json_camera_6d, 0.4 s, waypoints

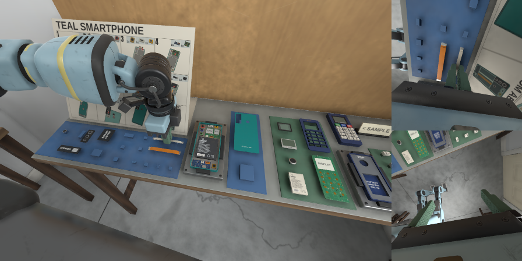R 432 120 66, 0 64 77, 96 21 -18, 110. L -85 23 492, 0 64 77, 18 -75 63, 6. Base. Head 16 50. Camera 414, 0 -64 -77
{"right": {"position": [0.432, 0.120, 0.066], "rotation": [0.275, -0.736, 0.618, 0.961, 0.211, -0.177], "gripper": 0.110}, "left": {"position": [-0.085, 0.023, 0.492], "rotation": [-0.984, -0.139, 0.111, 0.178, -0.753, 0.634], "gripper": 0.006}, "base": [0.000, 0.000, 0.000], "head": [0.279, 0.872]}

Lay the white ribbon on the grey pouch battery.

{"right": {"position": [0.433, 0.120, 0.066], "rotation": [0.276, -0.736, 0.618, 0.961, 0.211, -0.177], "gripper": 0.110}, "left": {"position": [-0.076, 0.012, 0.475], "rotation": [-0.953, -0.233, 0.191, 0.301, -0.729, 0.615], "gripper": 0.007}, "base": [0.000, 0.000, 0.000], "head": [0.278, 0.872]}
